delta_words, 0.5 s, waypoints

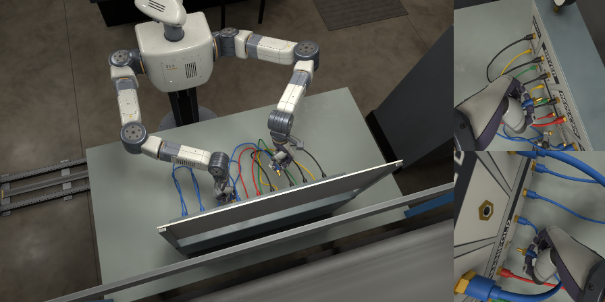R 61 1298 337, 71 67 -24, -70 69 -17, 3, tips 17 34 106, 19 57 109, 6 45 62, -10 44 56, -22 42 51. L 213 1146 409, -40 70 -59, -76 -61 -22, 4, tips 17 -32 107, 18 -57 108, 6 -45 63, -11 -44 55, -22 -42 50. Base. Camera 1350, 2 92 39, 100 -2 0

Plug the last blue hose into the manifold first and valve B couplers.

R right 5 down 4 near 12 tipaway 0 close 3t502518490i505479487m500499499r500500500l500500500 L right 0 close 4t501493496i503513492m500500500r501501500l500500500 B500500500
